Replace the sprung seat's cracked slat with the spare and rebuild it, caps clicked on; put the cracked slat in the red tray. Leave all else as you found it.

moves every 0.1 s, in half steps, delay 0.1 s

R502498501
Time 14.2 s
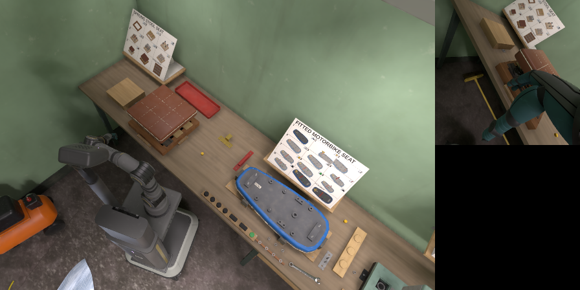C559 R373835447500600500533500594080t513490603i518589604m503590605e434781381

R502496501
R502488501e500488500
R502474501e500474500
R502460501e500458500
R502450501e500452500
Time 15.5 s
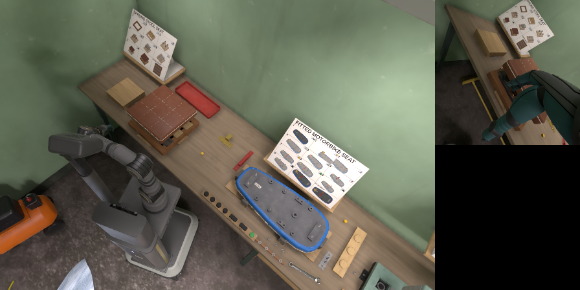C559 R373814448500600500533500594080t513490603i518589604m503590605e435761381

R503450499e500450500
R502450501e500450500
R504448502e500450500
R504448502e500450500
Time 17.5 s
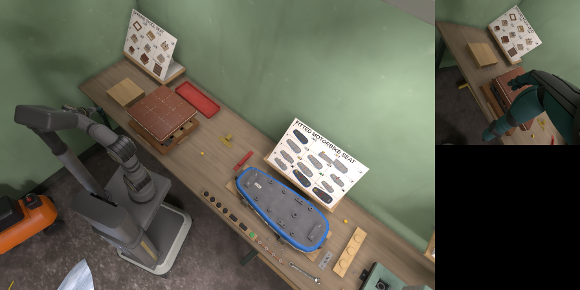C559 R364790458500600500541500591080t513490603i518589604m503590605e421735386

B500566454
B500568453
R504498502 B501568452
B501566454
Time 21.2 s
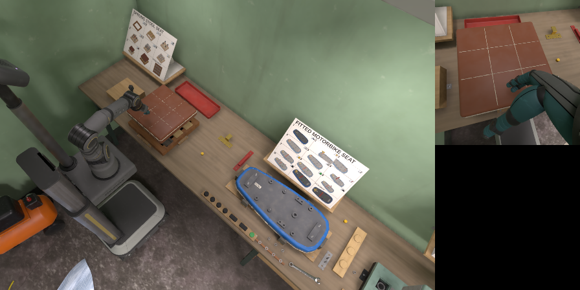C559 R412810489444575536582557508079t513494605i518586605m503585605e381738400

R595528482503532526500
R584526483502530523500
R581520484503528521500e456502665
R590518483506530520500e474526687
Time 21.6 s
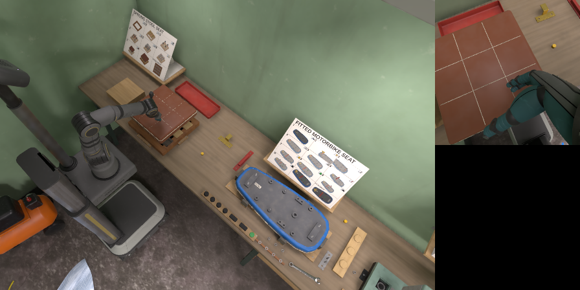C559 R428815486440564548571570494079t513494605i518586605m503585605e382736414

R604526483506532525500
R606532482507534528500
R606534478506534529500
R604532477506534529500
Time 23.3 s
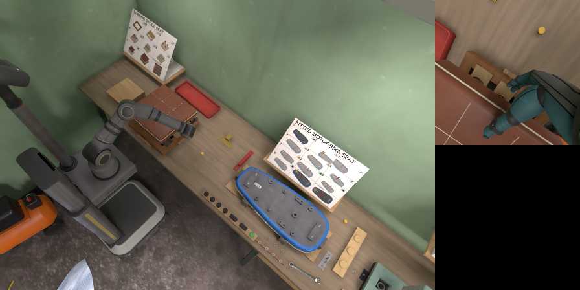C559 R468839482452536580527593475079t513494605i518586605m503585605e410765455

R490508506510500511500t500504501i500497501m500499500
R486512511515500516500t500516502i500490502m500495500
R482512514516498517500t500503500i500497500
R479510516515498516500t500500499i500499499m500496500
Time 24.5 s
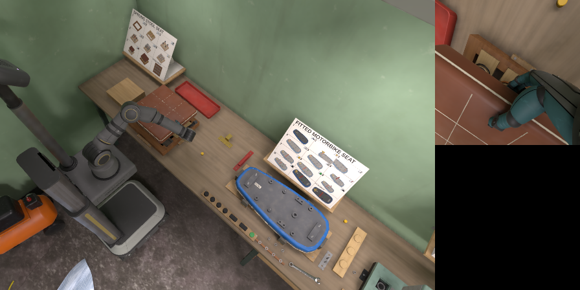C559 R462841486447518583513598488052t513508605i518572606m504574605e413767454

Rt502534491i499478496m500488498
Rt502534490i500477495m500488498
R501500498500500500500i500477496
Ri500478496
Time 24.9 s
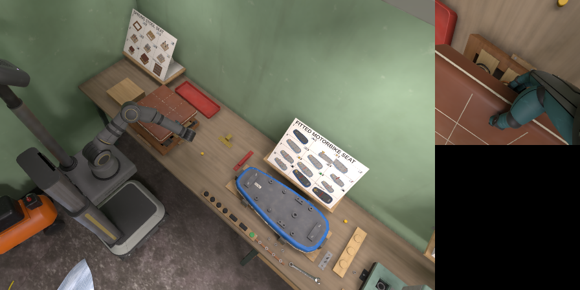C559 R462841486447517583513598488048t513509605i518570605m503570605e414768454

R503500499m500490498
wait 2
R500484500495500493500
R499466502488500488500
R496444505483500481500
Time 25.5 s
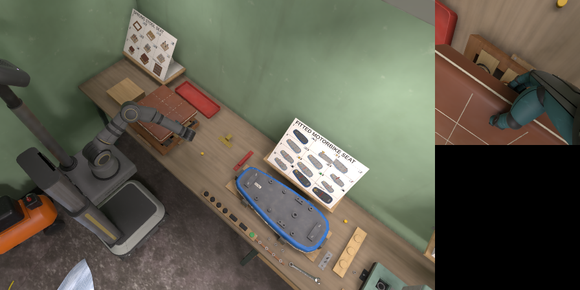C559 R462840486448519583515598487048t513509604i518571605m503571605e413767454

R492432507480500477500e438450508
R489426510476500475500
R484424515476500475500
R477416520474500472500
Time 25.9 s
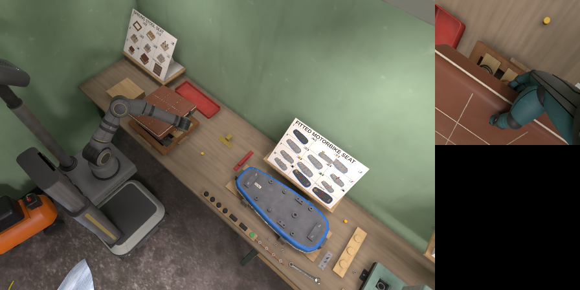C559 R461829487452537579528592474048t513510604i518571605m503571605e403759455

R472410526473500469500
R465406532472498466500
R463408535470498466500e408466489
R457410539469500467500
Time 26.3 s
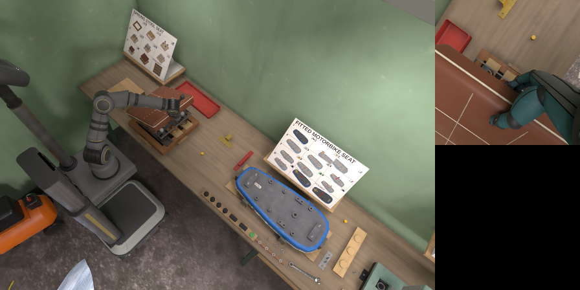C559 R456814492461558571545580459048t513510604i518571605m503571605e388749453

R452414544469500467500
R447422550469500467500
R444430553467498466500
R438440559468500465500
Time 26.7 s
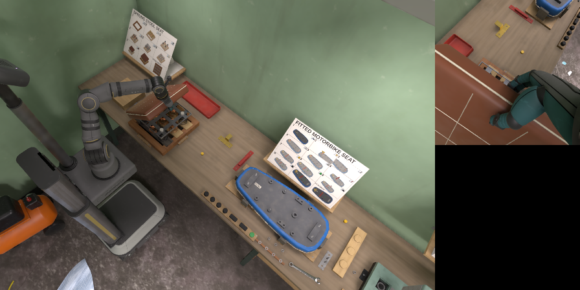C559 R448800500475578558559560446048t513510604i518571605m503571605e372746452

R433450561470500466500
R429462564470500466500e433544537
R429470564471500468500
R436478560476498475500
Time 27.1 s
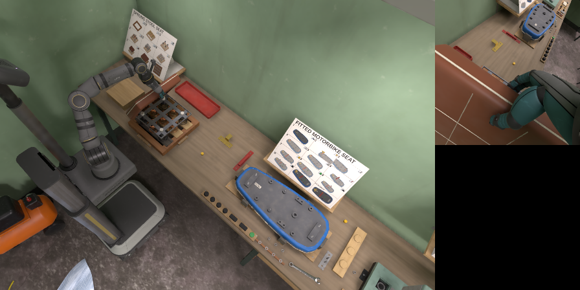C559 R436792510493591541569534436048t513510604i518571605m503571605e360751456

R441480554484498483500
R445480549491500491500
R446478547
R453478542
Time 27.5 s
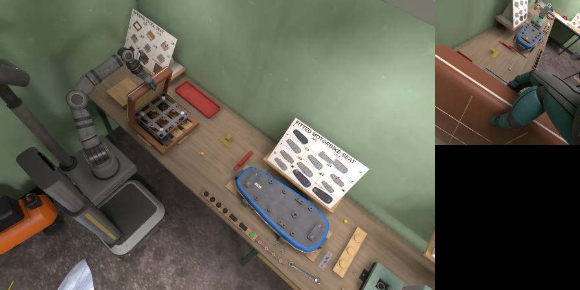C559 R425789520504595532572519434048t510510604i518571605m503571605e354758461

R460478536
R476484522t507533491m500488498
R489490508
hold
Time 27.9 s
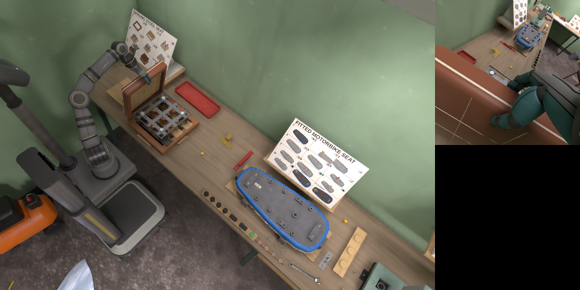C559 R418787527504595531572519433048t511510604i518570605m503571605e355760464

hold
hold
hold
R502494496
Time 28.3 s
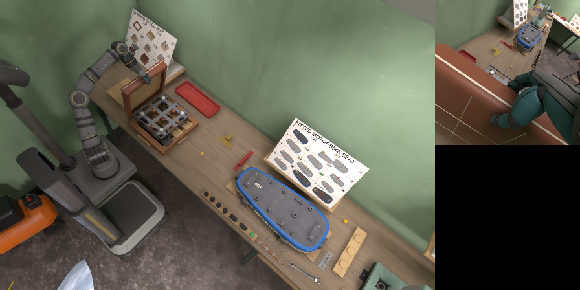C559 R418787527504595531572519434048t512510604i518570605m503571605e355760464

hold
R502492496
hold
R504494497
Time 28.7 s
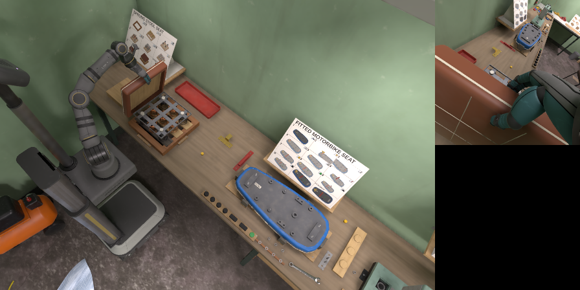C559 R418786527504595532572519434048t512510604i518570605m503571605e355760464

Rt506534491i499478496
hold
B500503500
R500494496503500504500 B500510500
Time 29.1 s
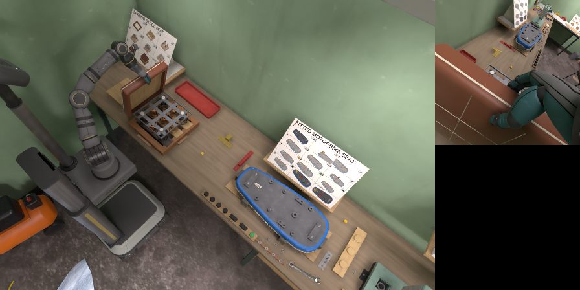C559 R418787527504595532572519434048t513510605i518571605m503571605e355760464

B501522499
B501533499
B501544499
B501552499
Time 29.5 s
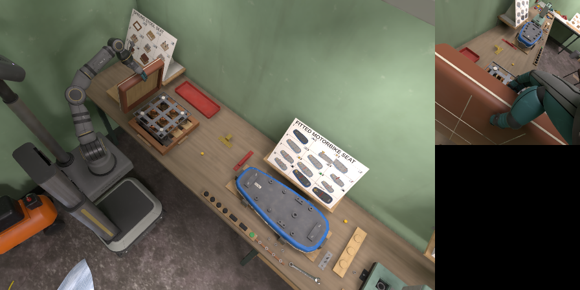C559 R411786533503595532572520434048t513510605i518571605m503571605e349760469

R500496500 B501559499
B501564499
B501568499
B501568498
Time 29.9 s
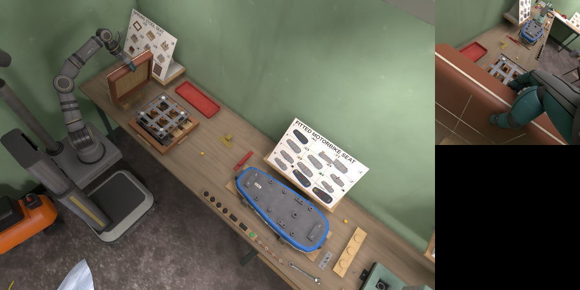C559 R393787551503595532572520433048t513510605i518571605m503571605e332760486

B502566498
B502563499
B501558499
B501550499
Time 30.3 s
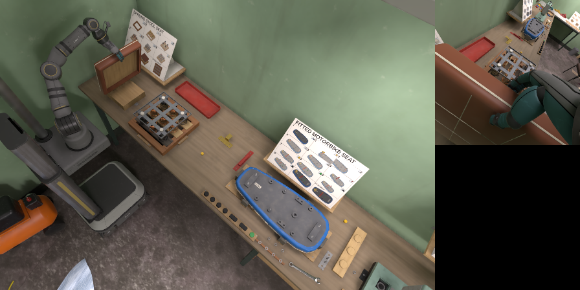C559 R374787570503595532571520433048t513510605i518571605m503571605e312760505

B501540499
B501530499
B500519499
hold
